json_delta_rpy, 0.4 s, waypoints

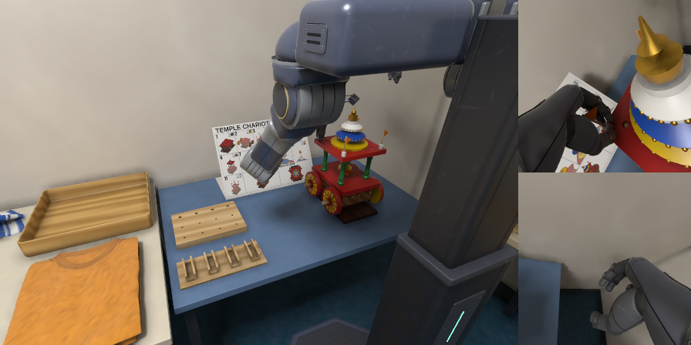R 513 -420 402, -1 0 -100, 87 -50 -1, 42, tips 15 18 124, 23 76 125, 6 75 125, -10 40 66, -21 39 60. L 487 -94 226, 5 -3 -100, -85 52 -5, 12, tips 15 -33 124, 24 -58 125, 6 -62 125, -10 -43 56, -22 -42 51. Base. Camera -343 458 625, 82 -30 -49, -35 -94 -2

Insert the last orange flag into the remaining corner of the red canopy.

{"right": {"position": {"x": 0.0, "y": -0.1, "z": -0.1}, "grip": 0.43, "thumb": {"thumb_x": 0.2, "thumb_y": 0.2, "thumb_z": 0.0}, "index": {"index_x": 0.0, "index_y": 0.1, "index_z": 0.0}, "ring": {"ring_x": -0.1, "ring_y": -0.1, "ring_z": -0.8}, "little": {"little_x": 0.2, "little_y": 0.0, "little_z": 0.0}}, "left": {"position": {"x": 0.0, "y": 0.0, "z": -0.1}, "grip": 0.28, "thumb": {"thumb_x": 0.0, "thumb_y": 8.9, "thumb_z": 0.0}, "index": {"index_x": 0.0, "index_y": -8.0, "index_z": 1.0}, "middle": {"middle_x": 0.2, "middle_y": -5.8, "middle_z": 0.1}, "ring": {"ring_x": 0.1, "ring_y": 2.3, "ring_z": 8.9}, "little": {"little_x": 0.8, "little_y": 2.1, "little_z": 4.2}}, "base": {"forward": 0.1, "left": 0.1, "turn_left": 0.0}}
